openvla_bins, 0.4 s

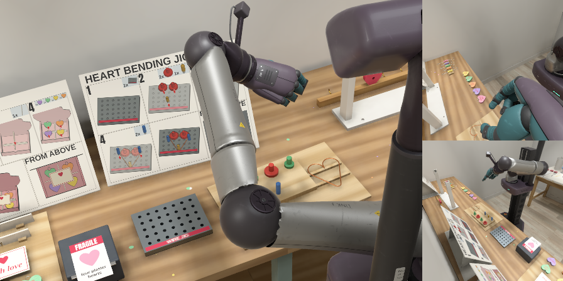R 165 -120 1302, 35 12 93, 88 29 -37, 15, tips 15 25 125, 16 68 125, 6 44 74, -10 40 66, -22 39 60. Camera 1197, -8 -72 -69

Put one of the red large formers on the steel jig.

126 132 143 98 83 118 0 129 141 124 130 114 124 128 128 126 128 128 126 128 129 126
